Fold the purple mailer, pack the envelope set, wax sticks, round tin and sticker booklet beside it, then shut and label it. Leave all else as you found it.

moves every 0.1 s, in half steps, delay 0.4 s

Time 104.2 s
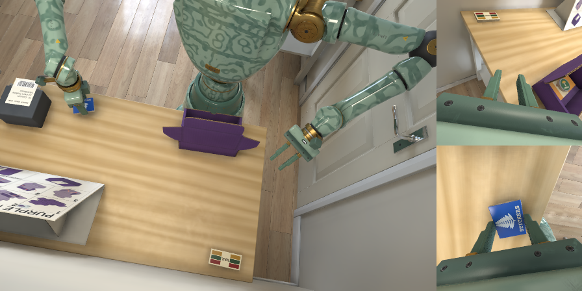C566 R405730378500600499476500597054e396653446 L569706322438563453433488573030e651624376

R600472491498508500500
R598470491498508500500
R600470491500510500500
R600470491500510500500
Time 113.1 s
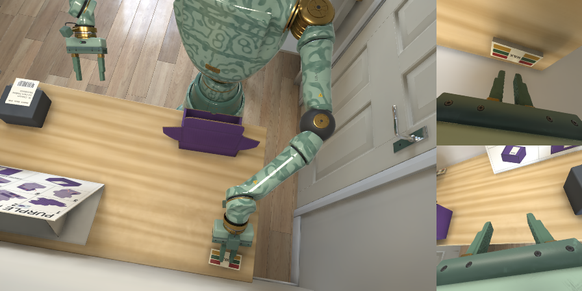C566 R417705388507563422401512501065e403641496 L531723250493575434599500489018e584659334

hold
L500524500
L500548500
L500548502
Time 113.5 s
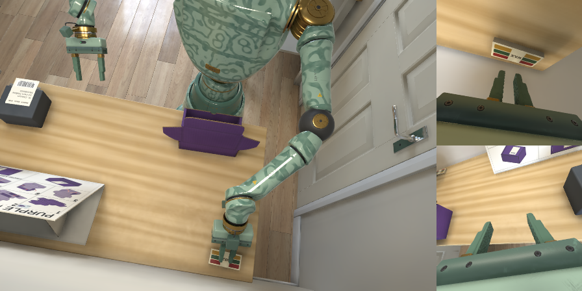C566 R417705388507563422401512501065e403641496 L531723250493575434599500489018e584659334

L502530500
L502514502
hold
hold
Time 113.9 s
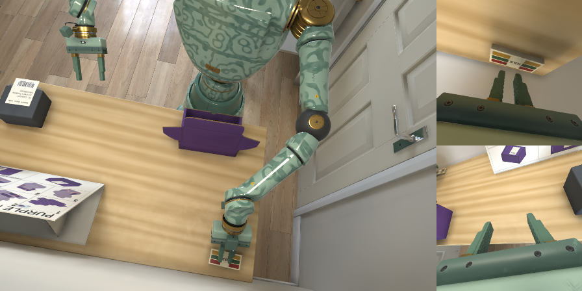C566 R417705388507563422401512501065e403641496 L531728250493575435599500489018e582662335

L500500500
hold
L500504500
L500508500
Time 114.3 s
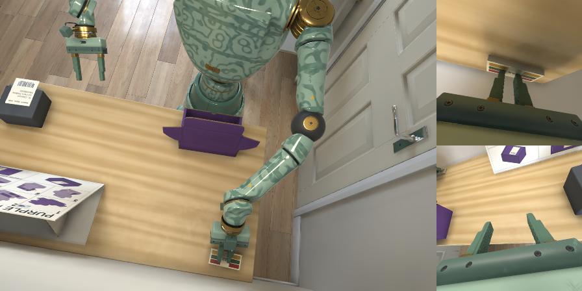C566 R417705388507563422401512501065e403641496 L531732250493575434599500489018e580664336

hold
L500508500500500500500
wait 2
L509508524e526492497
L515508550
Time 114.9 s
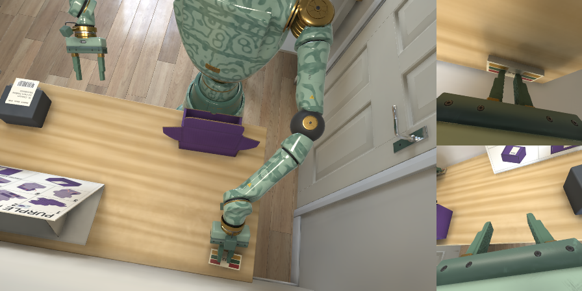C566 R417705388507563422401512501065e403641496 L531732250493575434599500489018e580664336

L522508567
L524508573
L524508573
L522508571
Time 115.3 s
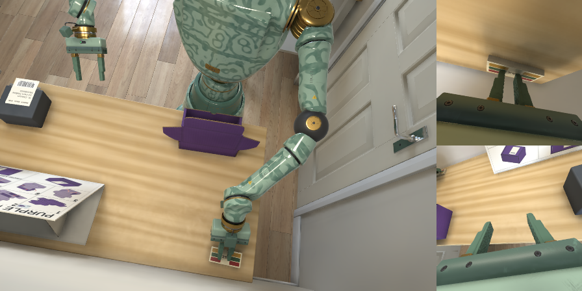C566 R417705388507563422401512501065e403641496 L532732253493574433599500489018e582664335

L520508569
L518508562
L513508538
hold
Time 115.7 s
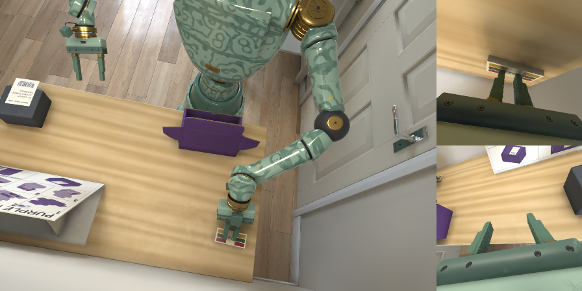C566 R417705388507563422401512501065e403641496 L536732268493574433599500489018e597662336

hold
hold
L502478502504494502540
L502452502508486506540
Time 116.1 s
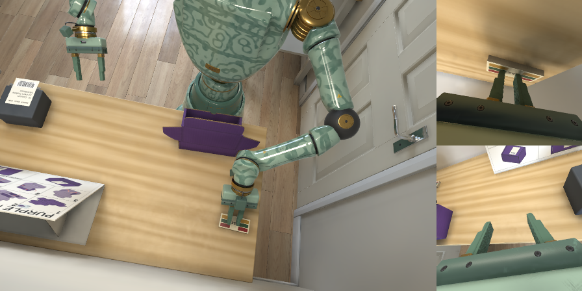C566 R417705388507563422401512501065e403641496 L539732278493574433599500489018e605662338

L500450500512466514540e490472490
L500468502521448519514
L498478500523442521500
L498480500523440523500
L500480502523440523500
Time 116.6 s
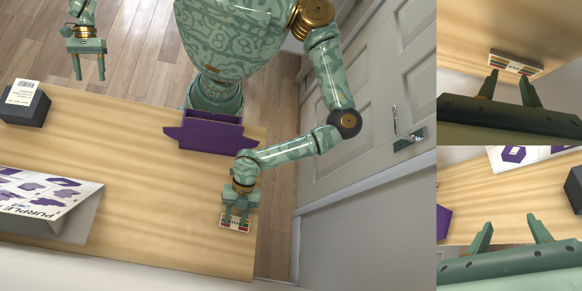C566 R417705388507563422401512501065e403641496 L539728278494576435600502494056e606660338

L500480504525440523500
L502480504527442521500
L500480504529442521500
L500480504529442521500
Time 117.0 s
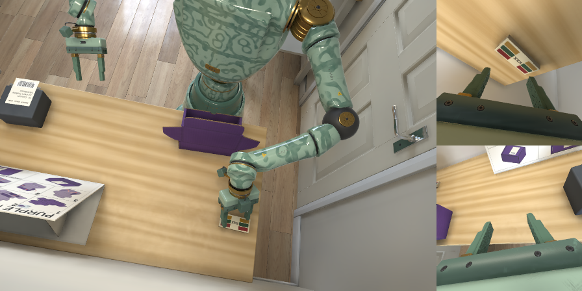C566 R417705388507563422401512501065e403641496 L539722278506585448592516536070e600657336

L500480504531444521500
L500480502535446521500
L500482502535450519500
L500488502522470513500
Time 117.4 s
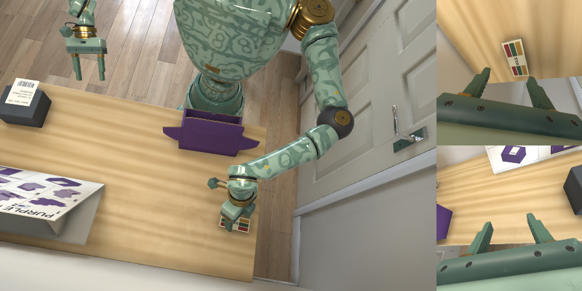C566 R417705388507563422401512501065e403641496 L539718279510595469563518576070e594654334

L500494502
hold
hold
L506538502500500498497
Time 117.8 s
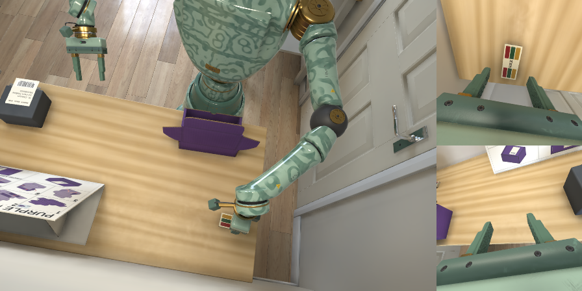C566 R417705388507563422401512501065e403641496 L539714279502600496525503597070e588652333

L510576502e494530504
L508588502
L506578500
L504562502
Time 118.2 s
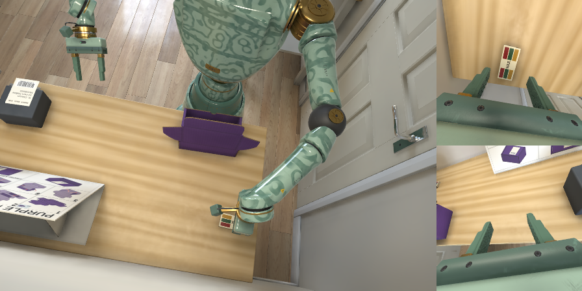C566 R417705388507563422401512501065e403641496 L539713280499600500521500598070e588652333

L502542502
L502520500
L500504500
hold
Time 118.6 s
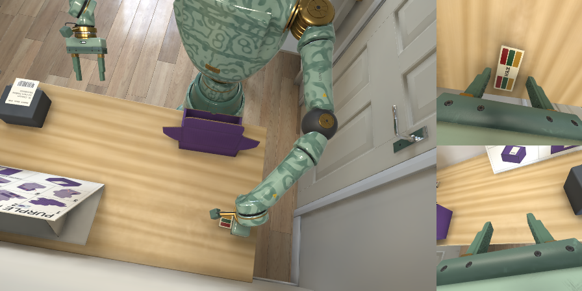C566 R417705388507563422401512501065e403641496 L541730280500600500520500598067e585660334

hold
hold
L500500500
L500500500500500500474
hold
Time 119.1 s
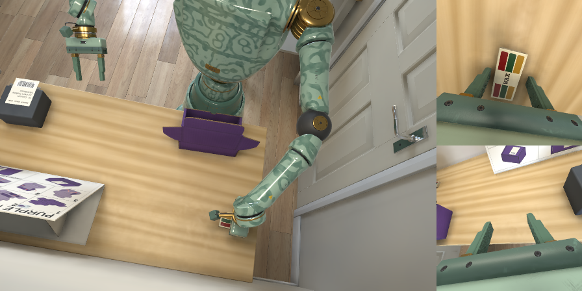C566 R417705388507563422401512501065e403641496 L541736280500600500521500598067e584663335

hold
hold
L500482502
L500454502500500500497
L500428504498506502500
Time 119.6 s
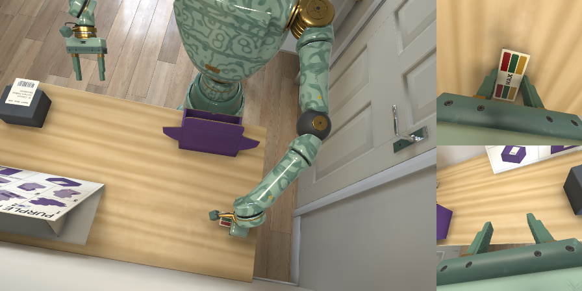C566 R417705388507563422401512501065e403641496 L541736280500600500521500598044e584663335

L498410508498516502500
L496400516498528502500
L495396522496538502500e538448497
L493398528494544500500
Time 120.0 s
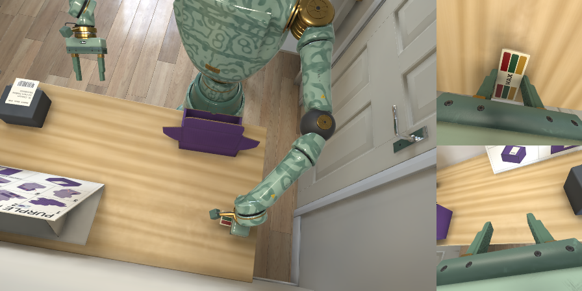C566 R417705388507563422401512501065e403641496 L541729280500600500521500598044e585660335

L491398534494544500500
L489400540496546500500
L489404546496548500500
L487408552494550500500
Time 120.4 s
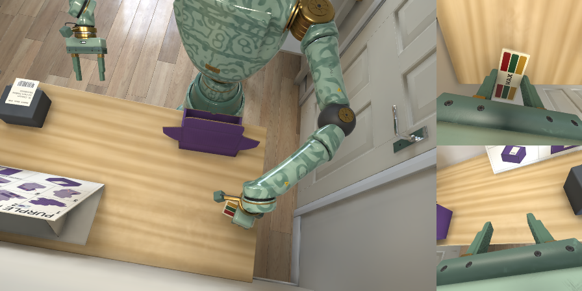C566 R417705388507563422401512501065e403641496 L540708284498600496543504590044e594651334

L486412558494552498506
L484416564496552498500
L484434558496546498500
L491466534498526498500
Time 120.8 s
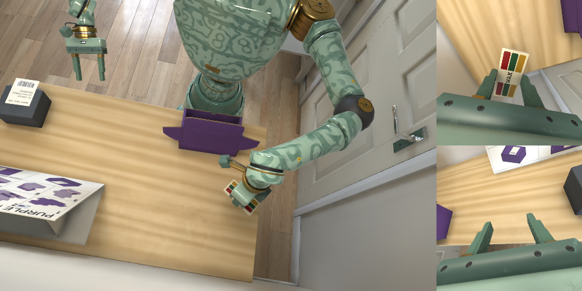C566 R417705388507563422401512501065e403641496 L537687293496600493571508570045e600641334

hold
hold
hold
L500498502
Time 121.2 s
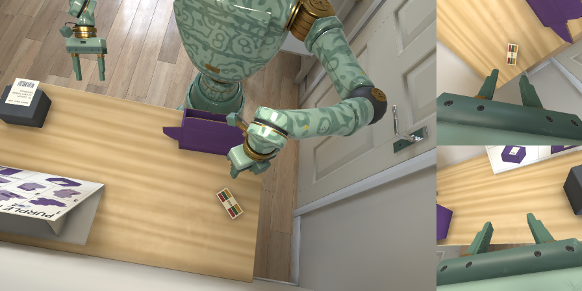C566 R417705388507563422401512501065e403641496 L534672305494599490591510541041e603634335

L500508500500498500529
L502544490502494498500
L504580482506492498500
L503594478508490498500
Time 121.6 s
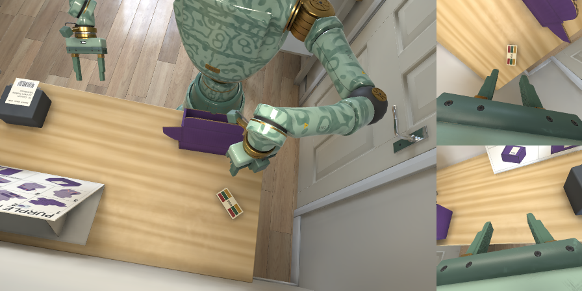C566 R417705388507563422401512501065e403641496 L534672305494599490591509541041e603633336

L503594480506488498500
L503594480506488498500
L503594480506490498500
L503594480506490496500
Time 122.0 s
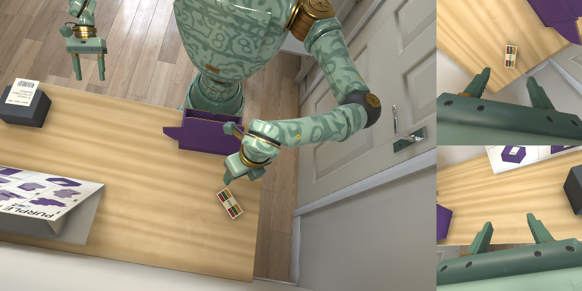C566 R417705388507563422401512501065e403641496 L534683302496600493589506545070e602638335

L502584482504490496500
L502550488502494498500
L502514496500498500500
hold
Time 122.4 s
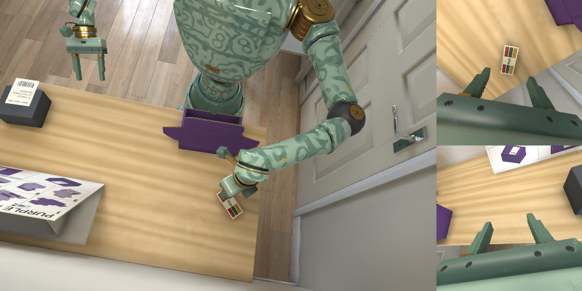C566 R417705388507563422401512501065e403641496 L535702298498600498586503552070e599649334

L500498502
hold
hold
L502498500
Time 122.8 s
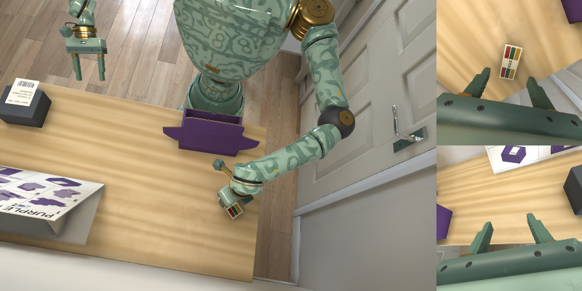C566 R417705388507563422401512501065e403641496 L535713296500600500583499556070e596655335

hold
L502498502
hold
hold
L502504500500500500497
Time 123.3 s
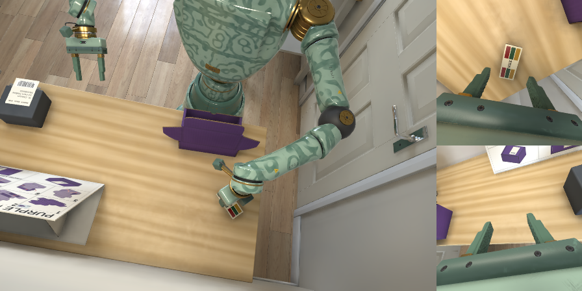C566 R417705388507563422401512501065e403641496 L535713296500600500583500556070e596655335

L506536500
L510572500
L508584502
L506578502
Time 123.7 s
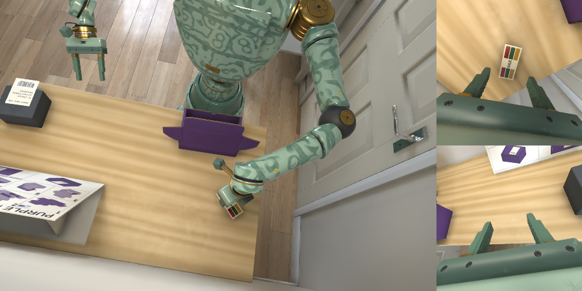C566 R417705388507563422401512501065e403641496 L536713296500600500583500556070e596655335

L504562502
L502542500
L502520500
hold
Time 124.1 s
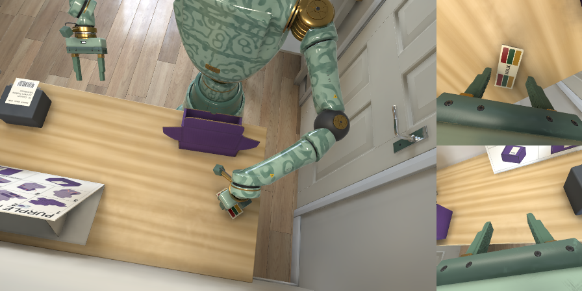C566 R417705388507563422401512501065e403641496 L537728296501600500583499556067e596661336

L500500502
hold
L500500500500500500473
hold
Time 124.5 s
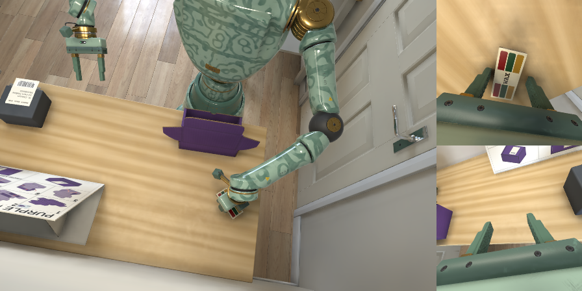C566 R417705388507563422401512501065e403641496 L538736296500600500583500556067e595666337

hold
L500498502
L500494502
L500468500500500500496
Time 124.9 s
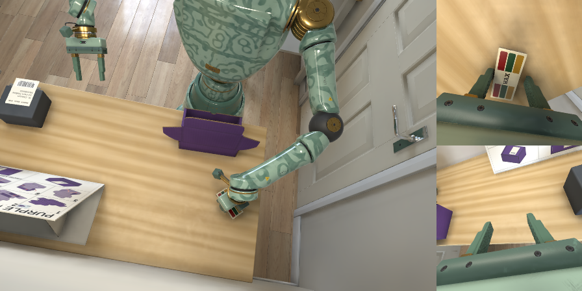C566 R417705388507563422401512501065e403641496 L538736296500600500583500556045e595666337

L500440500500502502500
L498416502500510504500
L494404504500520504500
L492398506502530506500
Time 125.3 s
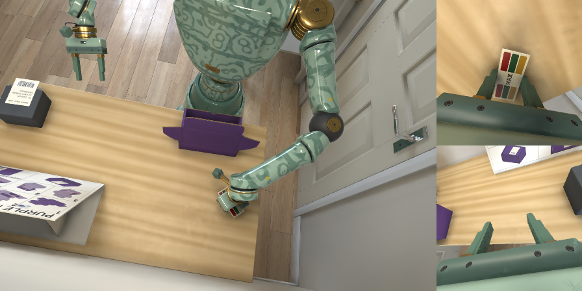C566 R417705388507563422401512501065e403641496 L538735296500600500583500556044e595666337

L488396510502538510500
L486396514500540510500
L487396520500542510500
L485396526498544510500e510450498
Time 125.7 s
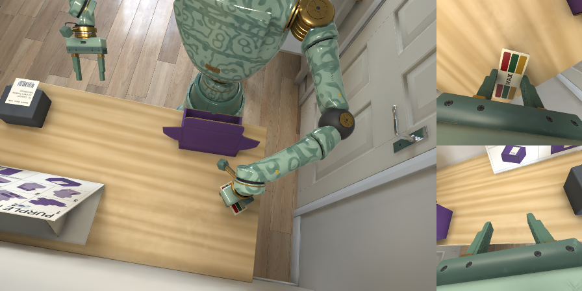C566 R417705388507563422401512501065e403641496 L537716296497600500588502547044e598659336

L483400532498544510500
L481404541498546510500
L481408549496548510500
L480412559494550510500
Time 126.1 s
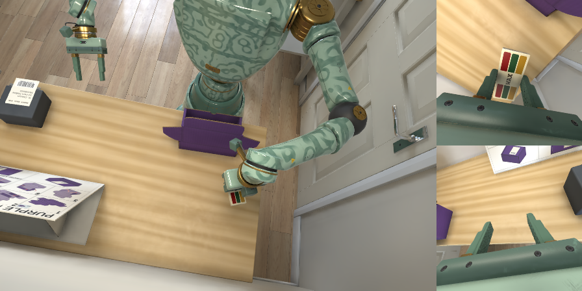C566 R417705388507563422401512501065e403641496 L534694300490599502598510517044e601650335

L478418567494550510500
L476428575492552508500
L474438581492552508500
L474450589490554508500
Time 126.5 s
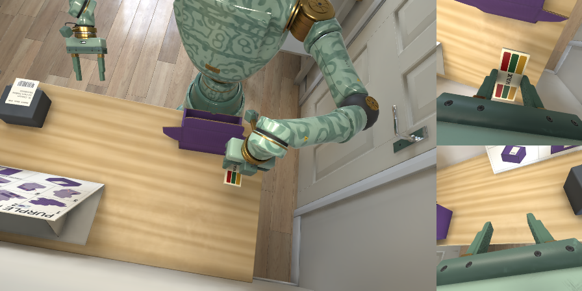C566 R417705388507563422401512501065e403641496 L530673309483599503597517482044e602641335

L475464597490556506500
L475482603488556504500
L473502603488554502500
L475526599490552498500
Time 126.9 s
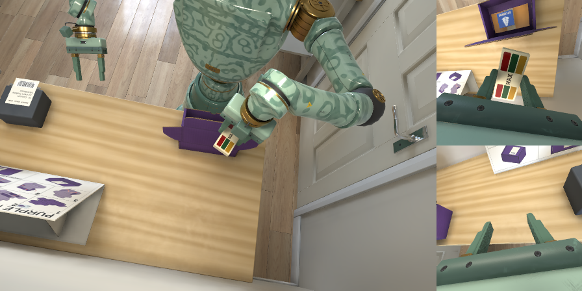C566 R417705388507563422401512501065e403641496 L524658325478598504581520445044e602634335

L478546591490552496500
L482566577490548494500
L486582564492542492500
L491592546494538492500
